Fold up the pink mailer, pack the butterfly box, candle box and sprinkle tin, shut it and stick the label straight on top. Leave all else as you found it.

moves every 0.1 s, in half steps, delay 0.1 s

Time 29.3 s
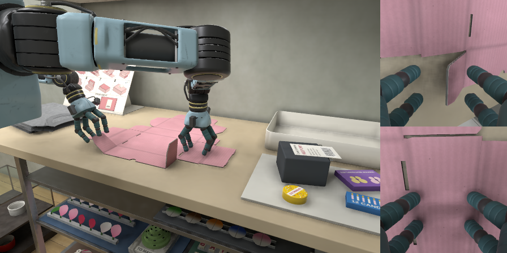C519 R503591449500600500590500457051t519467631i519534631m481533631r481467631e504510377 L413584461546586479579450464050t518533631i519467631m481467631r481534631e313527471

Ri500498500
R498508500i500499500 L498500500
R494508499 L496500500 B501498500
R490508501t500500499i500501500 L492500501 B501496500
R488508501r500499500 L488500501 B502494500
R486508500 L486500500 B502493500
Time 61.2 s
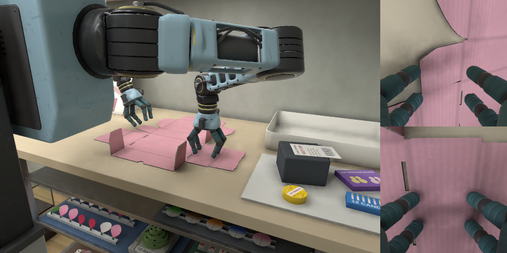C519 R511591444500600500590500456051t518466631i519533631m481533631r481467631e540510379 L446585506544587478578450461050t518533631i519467631m481467631r481533631e363523471

L509514495
L511506493
L513500493
L511494493
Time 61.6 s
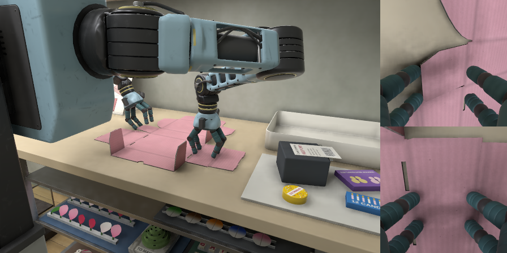C519 R510591444500600500590500456051t519466631i519533631m481533631r481467631e540510379 L447588506544587478578450461050t518533631i519467631m481467631r481533631e364525471

Rt500501500r500496501 L511486493e506488503
L511478493
L513468491
L517460490i500504500m500504500
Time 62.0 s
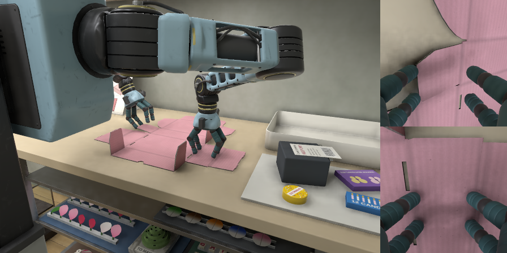C519 R510591444500600500590500456050t519467631i519533631m481534631r481468631e540510379 L448586505544587478578451461052t518533631i519464631m481464631r481533631e365523471

Rr500495501 L521454488m500505499
L528452485i500505499
L536454480i500506499m500506499
L541458478
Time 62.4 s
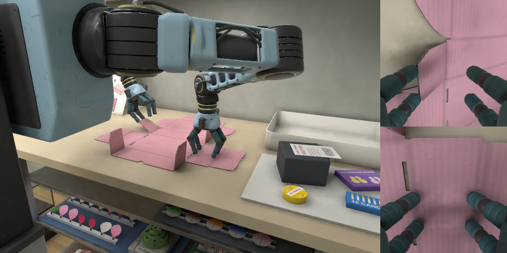C519 R510591444500600500590500456050t519467631i519533631m481534631r481468631e540510379 L451578504544587478578451461052t518533631i519465631m481465631r481533631e365520472

Rr500494501 L543466477i500505500m500505500
L538472480
L526482485
L509492495m500501500
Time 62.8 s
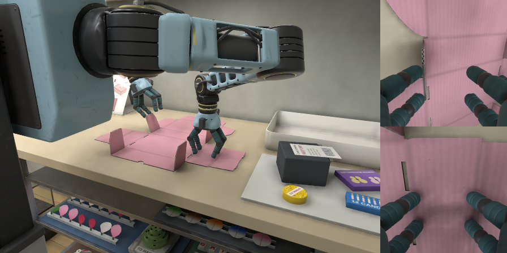C519 R511591444500600500590500456050t519467631i519533631m481533631r481467631e540510379 L458573500544587478578451461047t518533631i519469631m481470631r481533631e369518472

L485504506i500500501
L466516516m500498500
L449528525i500498500
L441538528i500498500m500497501
